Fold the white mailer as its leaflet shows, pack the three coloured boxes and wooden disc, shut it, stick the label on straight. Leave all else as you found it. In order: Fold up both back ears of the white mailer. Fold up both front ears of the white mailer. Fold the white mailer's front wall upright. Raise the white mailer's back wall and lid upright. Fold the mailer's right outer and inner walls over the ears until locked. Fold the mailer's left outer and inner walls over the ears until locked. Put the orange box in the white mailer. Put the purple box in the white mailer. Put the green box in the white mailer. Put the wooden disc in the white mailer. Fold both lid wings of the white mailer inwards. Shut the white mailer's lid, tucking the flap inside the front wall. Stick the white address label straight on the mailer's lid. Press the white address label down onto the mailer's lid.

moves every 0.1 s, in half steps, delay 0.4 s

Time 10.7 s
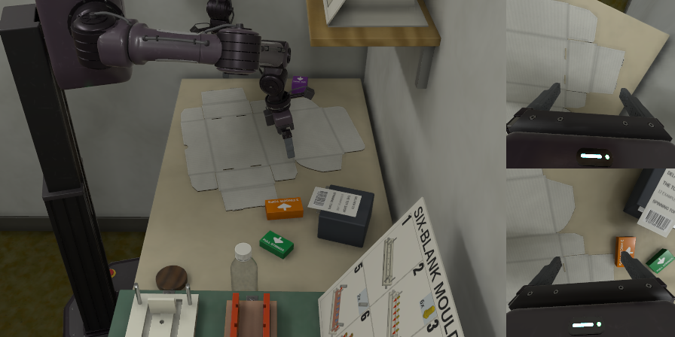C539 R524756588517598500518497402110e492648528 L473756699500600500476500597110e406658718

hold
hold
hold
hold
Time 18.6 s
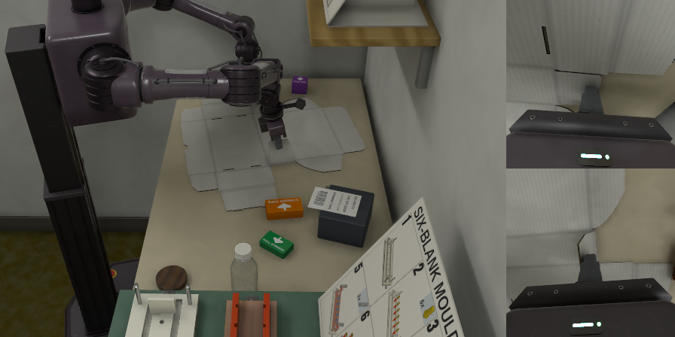C539 R517781619515598511519508402000e491678545 L503793699518598503482500598000e424693709

R497534508492500499500 L492488510
R497524501 L489488532504500501500
R499522497 L488494547508500501500
L492508533
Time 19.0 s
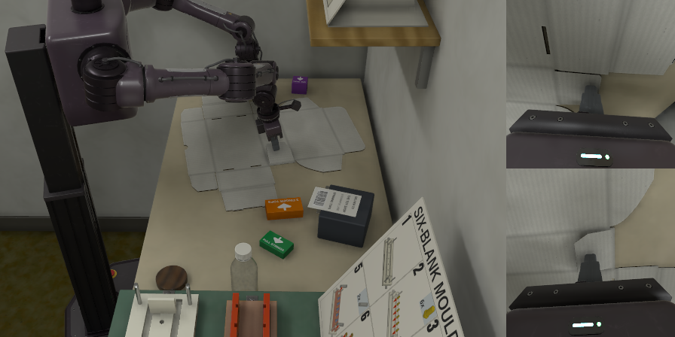C539 R516790625516599505519502402000e488685558 L503793699517598503482500598000e424693710

L500518511
R499522497500500500500 L505514493
L505506485
L505502480
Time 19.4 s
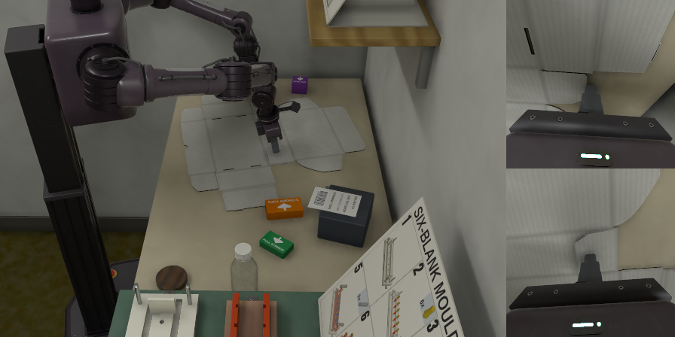C539 R516791625517598503518500402000e487686561 L501792707517598507482496598000e422692711

L506502479
L504496484
L504488482
L505476481
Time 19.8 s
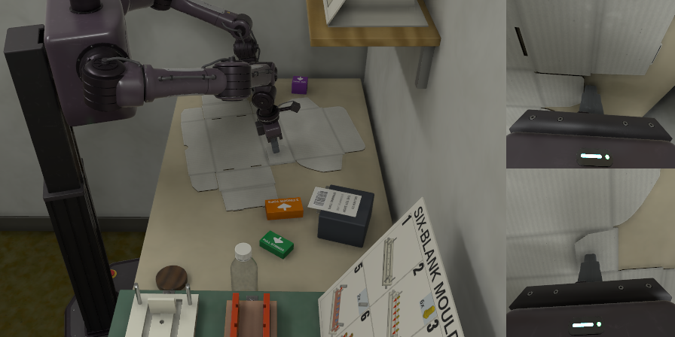C539 R516791625517598503518500402000e487686561 L501793706517598507482496598000e423693710

L506466479
R498522499 L508456473492502499500
L508450467488502498500
L510450455486502497500e495480507
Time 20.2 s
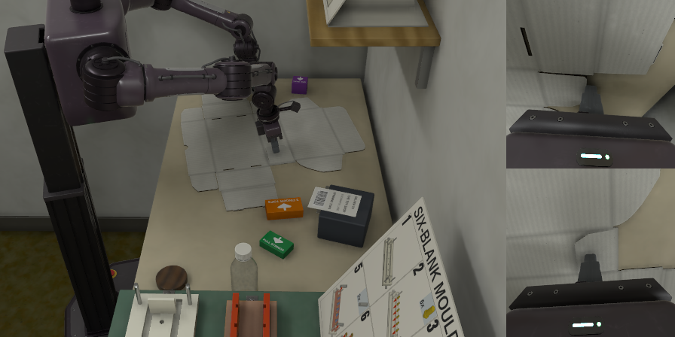C539 R516791625517599503519499402000e487686561 L501791705516598508481495598000e423692710

L511458445484502496500
L514472431485502499500
L516490421487502500500
L516502425
